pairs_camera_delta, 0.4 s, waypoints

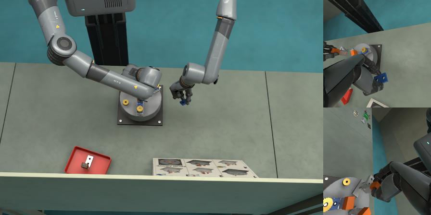R -128 -115 1582, 5 20 98, -86 -49 15, 15, tips 17 31 123, 25 62 125, 6 62 124, -14 43 57. L 100 -33 1587, 18 77 61, 67 36 -65, 10, tips 17 -28 123, 25 -63 125, 6 -45 63, -14 -43 56. Camera 1641, 5 -39 -92

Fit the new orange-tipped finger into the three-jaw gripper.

R: position x=+3 y=+4 z=+7 rotation rx=+0.1 ry=+0.5 rz=+0.1 grip=-14 thumb thumb_x=+2 thumb_y=+14 thumb_z=-4 index index_x=-1 index_y=-9 index_z=-3 middle middle_x=+0 middle_y=-8 middle_z=-3 ring ring_x=+0 ring_y=+0 ring_z=+0 | L: position x=+0 y=+0 z=+0 grip=-10 thumb thumb_x=+3 thumb_y=-16 thumb_z=-5 index index_x=-1 index_y=+15 index_z=-5 middle middle_x=+0 middle_y=+0 middle_z=+0 ring ring_x=+0 ring_y=+0 ring_z=+0
